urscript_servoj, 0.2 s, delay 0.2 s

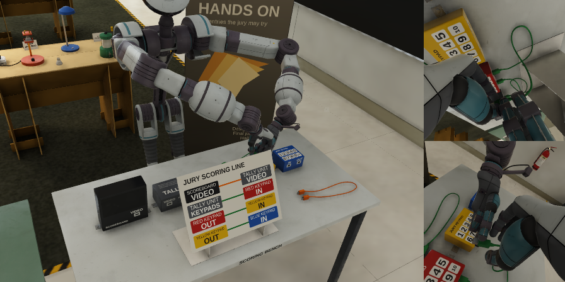R joints 112 9 -120 72 -38 47 130, 703 173 218, -9 -7 -99, -2 100 -7, 30, tips 21 33 153, 30 83 155, 6 83 154. L joints 90 64 -102 100 140 -38 105, 669 184 190, 23 -97 3, 3 4 100, 1, tips 23 -43 153, 24 -72 155, 8 -56 81. Torso joints 556. Base. Camera 1816 -719 1268, -70 41 -58, 46 88 6
servoj([1.9614, 0.1514, -2.0888, 1.2602, -0.6629, 0.8143, 2.2712]) # right
rq_move(190) # right
set_thumb([0.021, 0.033, 0.153]) # right
set_index([0.030, 0.083, 0.155]) # right
set_middle([0.006, 0.083, 0.154]) # right
servoj([1.5661, 1.1113, -1.7861, 1.7413, 2.4363, -0.6625, 1.8316]) # left
rq_move(253) # left
set_thumb([0.023, -0.043, 0.153]) # left
set_index([0.024, -0.072, 0.155]) # left
set_middle([0.008, -0.056, 0.081]) # left
set_torso([0.556])
set_base([0.000, 0.000, 0.0000])

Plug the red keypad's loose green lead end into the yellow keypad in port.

servoj([1.9527, 0.1597, -2.0974, 1.2957, -0.6824, 0.7785, 2.2553]) # right
rq_move(215) # right
set_thumb([0.021, 0.038, 0.153]) # right
set_index([0.030, 0.075, 0.155]) # right
set_middle([0.006, 0.077, 0.154]) # right
rq_move(255) # left
set_thumb([0.024, -0.047, 0.152]) # left
set_index([0.025, -0.066, 0.153]) # left
